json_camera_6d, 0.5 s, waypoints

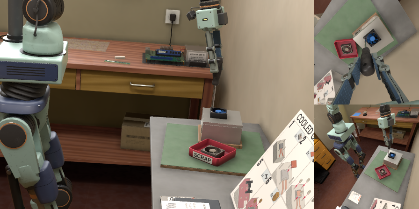R 192 -129 1701, 14 97 21, 48 -25 84, 30. Base. Camera 708, 8 -94 -34
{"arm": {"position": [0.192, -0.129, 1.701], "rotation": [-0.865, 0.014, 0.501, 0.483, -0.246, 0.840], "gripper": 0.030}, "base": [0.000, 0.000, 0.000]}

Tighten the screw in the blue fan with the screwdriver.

{"arm": {"position": [0.195, -0.129, 1.705], "rotation": [-0.492, -0.089, 0.866, 0.870, -0.092, 0.485], "gripper": 0.000}, "base": [0.000, 0.000, 0.000]}
